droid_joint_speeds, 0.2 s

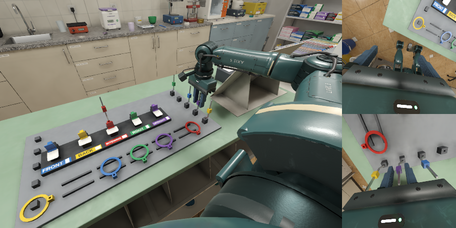R joints 92 86 -94 96 -91 88 -69, 395 -503 87, 2 -1 -100, 98 -19 2, 30. L joints 125 52 -95 114 120 -102 64, 362 206 285, 0 0 -100, 0 -100 0, 110. Torso joints 367. Base. Head -43 40. Camera 91 -58 465, 56 -52 -64, -68 -73 0

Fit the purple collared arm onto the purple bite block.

[0.00, 0.00, 0.00, 0.00, 0.00, 0.00, 0.00, 1.00, 0.00, 0.00, 0.00, 0.00, 0.00, 0.00, 0.00, 0.00, 0.000, 0.000, 0.000, 0.00, 0.00, 0.00]
